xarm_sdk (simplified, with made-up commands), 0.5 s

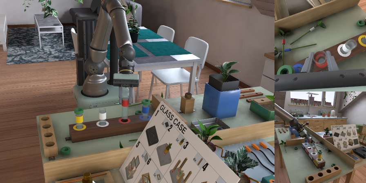R 548 17 143, 60 -22 -76, -34 -94 1, 29. Camera 1649 -369 711, -85 34 -41, 35 93 4
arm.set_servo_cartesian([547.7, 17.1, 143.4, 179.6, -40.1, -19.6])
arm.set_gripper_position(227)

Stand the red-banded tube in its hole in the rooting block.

arm.set_servo_cartesian([554.0, 13.9, 107.4, 179.7, -40.2, -19.6])
arm.set_gripper_position(190)
